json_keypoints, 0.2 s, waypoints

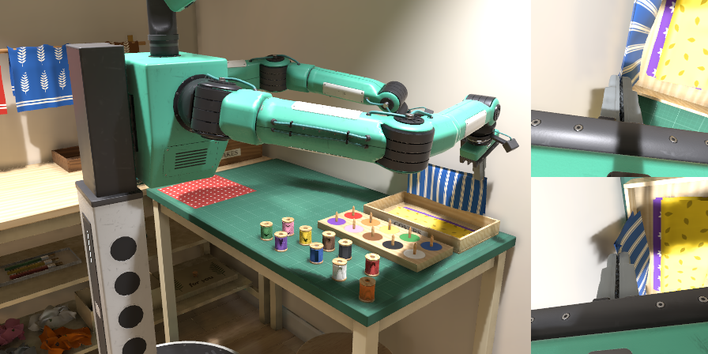R 754 -432 966, 38 18 -91, -91 -11 -41, 2. L 730 -225 967, 42 -10 -90, -91 -10 -41, 2. Base. Camera -410 -1254 1395, 49 81 -31, 85 -52 -2
{"right": {"points": [707.5, -453.1, 1074.7, 763.4, -430.4, 970.4, 743.7, -432.8, 961.6]}, "left": {"points": [679.9, -213.0, 1075.3, 720.2, -226.1, 962.5, 739.9, -223.9, 971.4]}, "base": [0.0, 0.0, 0.000]}

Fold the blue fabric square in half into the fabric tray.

{"right": {"points": [709.8, -455.1, 1058.1, 765.5, -432.6, 953.7, 747.1, -434.8, 945.4]}, "left": {"points": [682.5, -214.1, 1058.1, 723.8, -227.1, 945.7, 742.4, -225.0, 954.2]}}
